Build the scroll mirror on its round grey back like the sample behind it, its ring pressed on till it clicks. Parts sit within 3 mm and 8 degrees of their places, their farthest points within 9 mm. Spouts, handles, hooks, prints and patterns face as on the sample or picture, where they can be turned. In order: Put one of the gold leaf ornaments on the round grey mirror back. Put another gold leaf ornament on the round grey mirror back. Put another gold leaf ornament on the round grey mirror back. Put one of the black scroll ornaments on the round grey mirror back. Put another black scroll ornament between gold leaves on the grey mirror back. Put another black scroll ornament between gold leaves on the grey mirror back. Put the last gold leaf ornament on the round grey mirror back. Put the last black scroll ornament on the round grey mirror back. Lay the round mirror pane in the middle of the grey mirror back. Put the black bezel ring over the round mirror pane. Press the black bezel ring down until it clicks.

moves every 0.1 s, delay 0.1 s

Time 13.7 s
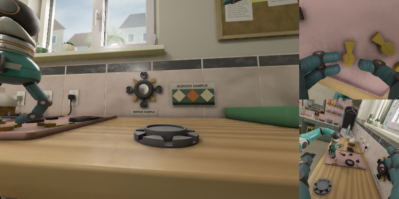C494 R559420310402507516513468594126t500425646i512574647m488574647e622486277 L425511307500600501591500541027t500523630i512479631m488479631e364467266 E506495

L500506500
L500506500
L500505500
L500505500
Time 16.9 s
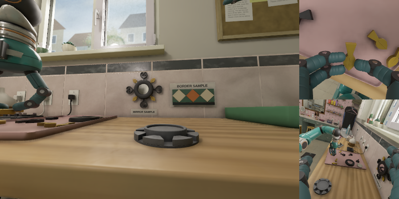C494 R559420310402507516513468594126t500425646i512574647m488574647e622486277 L425503307500600500591500541013t500516630i512487631m488487631e365462266 E506495

hold
hold
Li500505498
hold
R500499500
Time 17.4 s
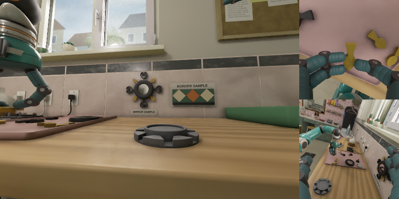C494 R559420310402507516513468594126t500425646i512574647m488574647e622486277 L425503307500600500591500541013t500517630i512487631m488487631e366462266 E506495

R500498500
R500496500e500496499 Le500494499
R500495499
R500494499e500494499 L500501500e500493499
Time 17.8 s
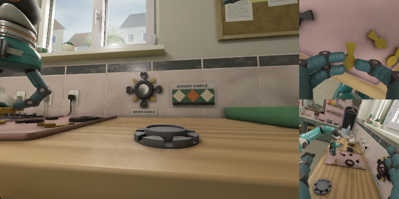C494 R559420310402507516513468594126t500425646i512574647m488574647e622486276 L425504307500600500591500541013t500517630i512487631m488487631e365462265 E506495

R500493500e499493500 Le500493498
R500490500e499490500 Le500491498
R500490500e499490499 Le500491498
R500489500e500489499 Le500489498
